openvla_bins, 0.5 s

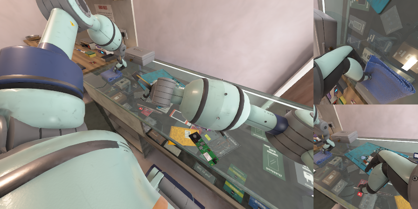R -51 -46 484, -56 32 77, 48 -63 61, 26, tips 15 18 124, 15 75 125, 6 44 75, -10 40 66. L -301 -251 775, -76 41 51, -51 11 -85, 0, tips 16 -36 126, 17 -53 126, 7 -45 63, -10 -43 56. Camera 415, -1 -69 -72

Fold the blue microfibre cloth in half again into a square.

128 128 128 128 128 128 70 128 128 128 128 128 128 128 128 128 128 128 128 128 128 128 126 127 130 0 128 132 131 127 124 130 128 128 130 128 128 130
